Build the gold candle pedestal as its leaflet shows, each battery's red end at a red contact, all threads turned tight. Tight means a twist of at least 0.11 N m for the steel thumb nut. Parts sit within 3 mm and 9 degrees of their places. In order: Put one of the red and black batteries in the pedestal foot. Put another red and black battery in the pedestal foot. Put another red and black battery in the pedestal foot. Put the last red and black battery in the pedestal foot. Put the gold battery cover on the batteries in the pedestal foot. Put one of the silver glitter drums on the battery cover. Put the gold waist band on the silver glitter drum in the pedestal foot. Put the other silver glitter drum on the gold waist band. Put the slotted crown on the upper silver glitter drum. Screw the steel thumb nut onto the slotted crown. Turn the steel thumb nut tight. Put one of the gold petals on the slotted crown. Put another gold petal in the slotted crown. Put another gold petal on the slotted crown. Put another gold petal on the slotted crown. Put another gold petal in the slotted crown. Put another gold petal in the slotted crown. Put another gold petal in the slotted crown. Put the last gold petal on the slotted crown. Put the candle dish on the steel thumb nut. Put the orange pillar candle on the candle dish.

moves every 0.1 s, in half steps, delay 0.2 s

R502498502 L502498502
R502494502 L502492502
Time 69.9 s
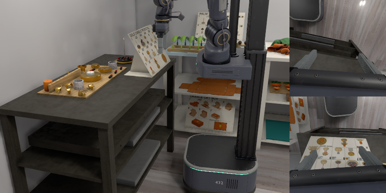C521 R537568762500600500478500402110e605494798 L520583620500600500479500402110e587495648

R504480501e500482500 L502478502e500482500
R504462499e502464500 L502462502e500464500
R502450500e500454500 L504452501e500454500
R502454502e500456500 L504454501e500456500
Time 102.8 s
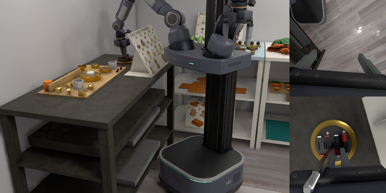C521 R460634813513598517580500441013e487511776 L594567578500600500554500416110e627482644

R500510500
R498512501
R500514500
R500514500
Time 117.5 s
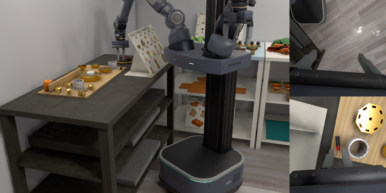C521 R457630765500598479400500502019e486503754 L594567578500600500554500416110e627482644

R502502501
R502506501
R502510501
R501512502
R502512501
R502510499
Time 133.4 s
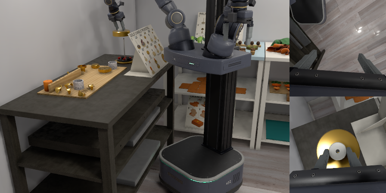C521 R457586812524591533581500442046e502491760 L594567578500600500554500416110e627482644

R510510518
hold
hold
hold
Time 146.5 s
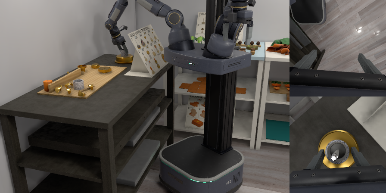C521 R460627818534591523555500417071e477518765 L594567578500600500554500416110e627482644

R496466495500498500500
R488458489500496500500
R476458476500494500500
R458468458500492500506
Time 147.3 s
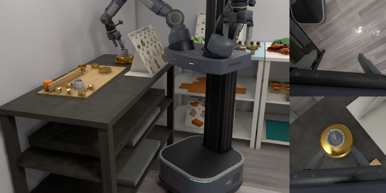C521 R451617809533591525560500420071e479512759 L594567578500600500554500416110e627482644

R416518417498488501500
R418518420501490502500
R417522419501488502500
R423524425500488500500
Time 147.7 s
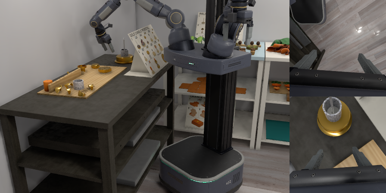C521 R434620793531591527566499425077e473520752 L594567578500600500554500416110e627482644

R435524438500490500500
R450524450
R467520466501496502500
R482514480
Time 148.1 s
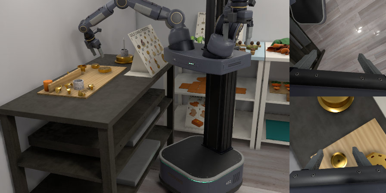C521 R417625777529591529572500431077e466532745 L594567578500600500554500416110e627482644

R493506492
R499500498498498501500
hold
hold
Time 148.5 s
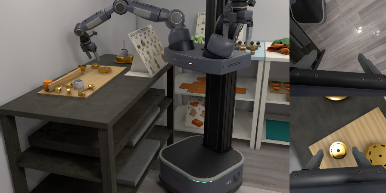C521 R412629772528591530573500432077e464538743 L594567578500600500554500416110e627482644

R502512501
R502524501
R502540499
R502550499
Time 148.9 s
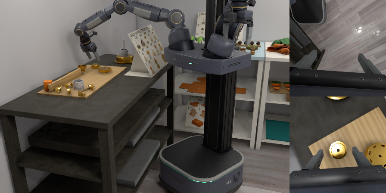C521 R412630772528591530574500433077e464540743 L594567578500600500554500416110e627482644

R502548499
R502532501
R502514499
R502504499
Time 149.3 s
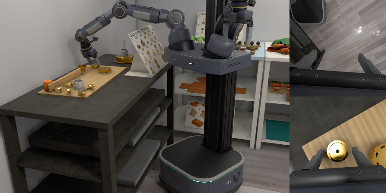C521 R412639772528591530574499433077e462546743 L594567578500600500554500416110e627482644

hold
R502498501500500500474
hold
hold
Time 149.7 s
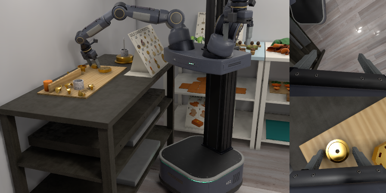C521 R412641772528591530574500433077e462547743 L594567578500600500554500416110e627482644

hold
hold
hold
hold
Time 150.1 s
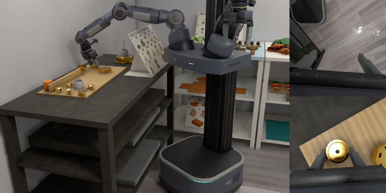C521 R412641772528591530574500433059e462547743 L594567578500600500554500416110e627482644

hold
R502490499
R502480501
R509464508
R517452516500502500500
R529436527500504500500e518436503
R543424537500506500500e523424508
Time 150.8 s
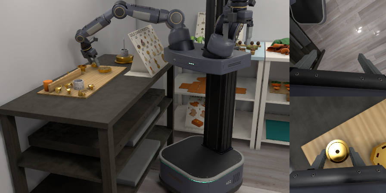C521 R413638773528591530574500433059e463544743 L594567578500600500554500416110e627482644

R554418548498508501500
R563416558498510501500
R565418562500510500500
R567416563500510500500
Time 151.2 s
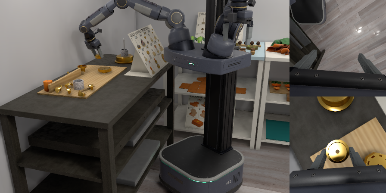C521 R420623780528592528571500430059e468528746 L594567578500600500554500416110e627482644

R567416563500510500500
R567418563500510500500
R568422565500510500500
R567432561500510500500
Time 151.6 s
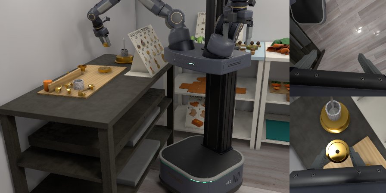C521 R434606793529592526566500425059e478511752 L594567578500600500554500416110e627482644

R568454565500510500500
R567480563498510501500
R562504559500508500500
R553518551500508500500
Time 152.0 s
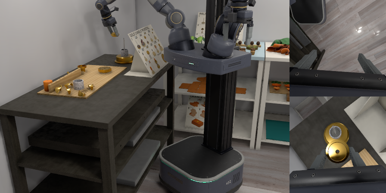C521 R449593808531592523560500420059e490500760 L594567578500600500554500416110e627482644

R540524536
R526520524500504500500
R514510512
hold
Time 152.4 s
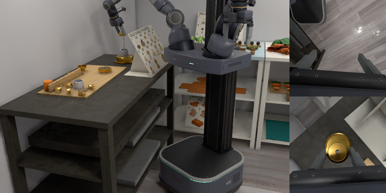C521 R459596817532592521556500417059e491500763 L594567578500600500554500416110e627482644

hold
hold
R502500499
R500504500
R502512499
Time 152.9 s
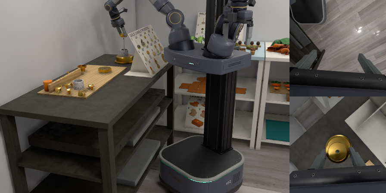C521 R460597818532592521555500417059e491500763 L594567578500600500554500416110e627482644

R502522499
R502534499
R502546501
R502556501
